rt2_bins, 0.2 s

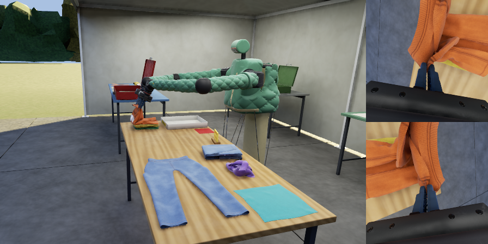R 974 -179 196, 42 14 -90, 91 0 43, 4. L 975 -32 197, 42 -14 -90, -90 1 -43, 5. Base. Camera 1305 2126 644, -30 -92 -25, -95 30 3

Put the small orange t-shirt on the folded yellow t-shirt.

0 116 128 120 128 127 128 255 116 128 120 128 126 128 239 128 128 128
